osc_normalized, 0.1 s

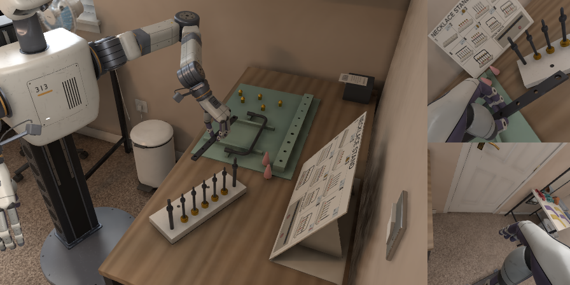R 443 -298 241, 0 -1 -100, 91 -41 0, 96, tips 15 -12 123, 21 106 124, 4 106 125, -13 107 122, -28 104 102. L 433 359 103, 0 0 -100, -98 -18 0, 13, tips 15 -32 124, 24 -60 126, 7 -60 125, -10 -42 56, -22 -41 51. Base. Camera 1135 -402 897, -54 57 -62, 73 68 -1

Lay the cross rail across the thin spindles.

[0.000, 0.000, 0.000, 0.000, 0.000, 0.000, -1.00, 0.000, 0.000, 0.000, 0.000, 0.000, 0.000, 0.000, 0.000, 0.000, 0.000, 0.000, 0.000, 0.000, 0.000, 0.000, 0.078, -0.111, 0.048, 0.001, -0.002, -0.037, 0.99, 0.000, 0.000, 0.000, 0.000, 0.000, 0.000, 0.000, 0.000, 0.000, 0.000, 0.000, 0.000, 0.000, 0.000, 0.000, 0.000, 0.000, 0.000]
